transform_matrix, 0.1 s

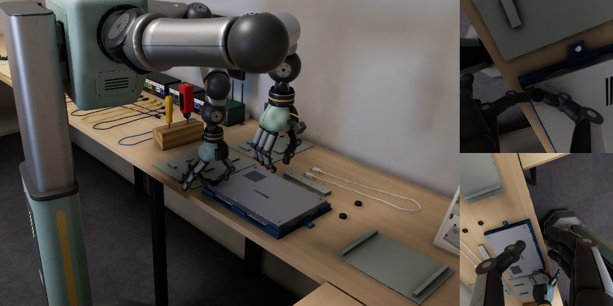R 355 -379 1032, 0 -1 -100, -100 0 0, 36, tips 0 -28 145, 23 26 146, 0 26 147, -23 26 147. L 353 -65 821, 1 0 -100, 98 -22 1, 16, tips 0 19 129, 23 -98 132, 0 -14 130, -23 -98 133. Base. Camera -277 -1212 1532, 47 78 -42, 86 -50 2
right matrix: -0.004 -1.000 -0.002 0.355 -1.000 0.004 -0.005 -0.379 0.005 0.002 -1.000 1.032; gripper: 0.036; thumb: 0.000 -0.028 0.145; index: 0.023 0.026 0.146; middle: 0.000 0.026 0.147; ring: -0.023 0.026 0.147
left matrix: 0.220 0.975 0.012 0.353 0.976 -0.220 -0.004 -0.065 -0.001 0.012 -1.000 0.821; gripper: 0.016; thumb: 0.000 0.019 0.129; index: 0.023 -0.098 0.132; middle: 0.000 -0.014 0.130; ring: -0.023 -0.098 0.133
base: 0.000 0.000 0.000

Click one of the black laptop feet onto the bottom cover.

right matrix: -0.004 -1.000 -0.002 0.356 -1.000 0.004 -0.006 -0.379 0.006 0.002 -1.000 1.032; gripper: 0.035; middle: 0.000 0.025 0.147
left matrix: 0.220 0.975 0.009 0.353 0.975 -0.220 -0.002 -0.066 0.001 0.009 -1.000 0.823; gripper: 0.014; thumb: 0.000 0.018 0.129; index: 0.023 -0.097 0.133; middle: 0.000 -0.013 0.130
